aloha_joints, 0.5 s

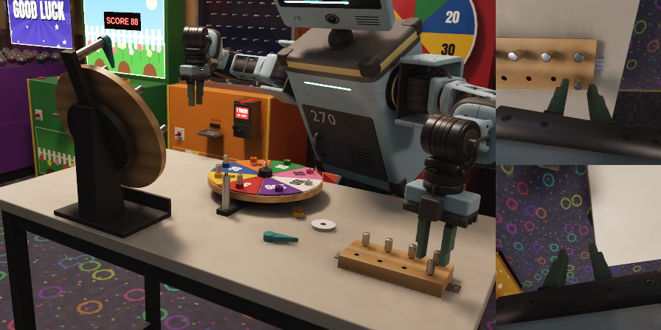R joints 146 99 -93 131 -77 110 -74, 302 -444 1006, 0 0 -100, 94 33 0, 34. L joints 116 70 -86 75 89 -91 9, 520 557 905, 1 0 -100, -7 100 0, 30. Torso joints 381. Base. Camera 1312 956 1304, -64 -71 -29, -75 66 3
[2.024, 1.222, -1.495, 1.311, 1.549, -1.588, 0.156, 0.28, 2.545, 1.723, -1.624, 2.294, -1.343, 1.921, -1.294, 0.31, 0.381, 0.000, 0.000, 0.000]

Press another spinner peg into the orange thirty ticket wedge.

[2.014, 1.218, -1.531, 1.306, 1.548, -1.546, 0.156, 0.00, 2.549, 1.723, -1.620, 2.293, -1.338, 1.926, -1.293, 0.31, 0.380, 0.000, 0.000, 0.000]
